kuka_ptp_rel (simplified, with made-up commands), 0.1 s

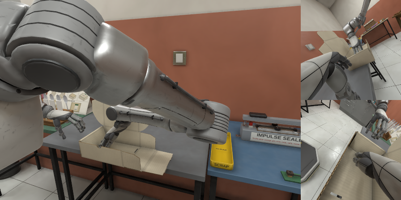R joints 46 39 -71 115 56 -64 -2, 494 -47 816, -3 -22 -97, 12 97 -23, 38, tips 30 105 101, 28 151 110, 5 167 109, -19 156 106. L joints 8 46 -14 113 92 -60 -50, 520 227 859, 11 -39 -92, -29 87 -40, 90, tips 10 2 134, 25 -104 135, 7 -104 135, -11 -105 131. Torso joints 774. Base. Camera -113 -439 1265, 90 35 -28, 36 -93 -2

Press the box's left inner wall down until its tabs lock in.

R: GRIP(36.6)
L: PTP_REL {A1 -0.05, A2 0.04, A3 0.01, A4 0.09, A5 -0.04, A6 -0.01, A7 -0.22}
L: GRIP(90.4)
